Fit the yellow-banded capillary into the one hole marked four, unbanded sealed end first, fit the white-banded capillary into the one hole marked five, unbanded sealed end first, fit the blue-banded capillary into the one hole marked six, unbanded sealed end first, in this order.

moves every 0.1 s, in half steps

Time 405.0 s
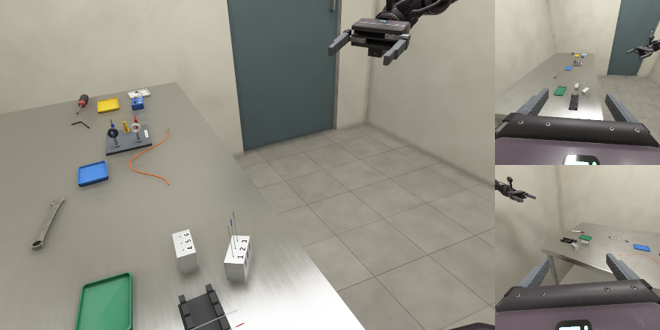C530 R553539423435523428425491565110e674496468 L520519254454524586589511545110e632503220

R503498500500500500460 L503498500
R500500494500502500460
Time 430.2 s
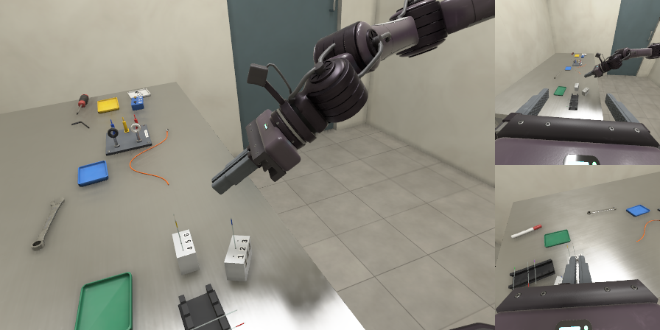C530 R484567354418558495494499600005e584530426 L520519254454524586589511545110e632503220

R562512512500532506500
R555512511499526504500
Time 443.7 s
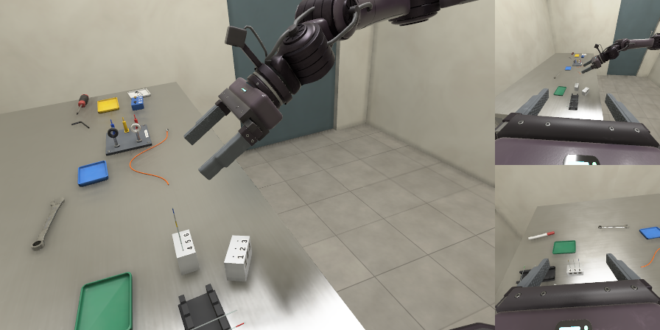C530 R476555357421554472467500594110e583515434 L520520254454524586589511545110e632503220

hold
hold
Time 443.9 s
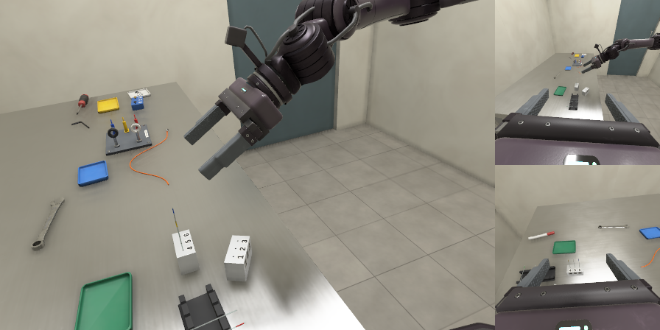C530 R476555357421554472467500594110e583515434 L520520254454524586589511545110e632503220

done
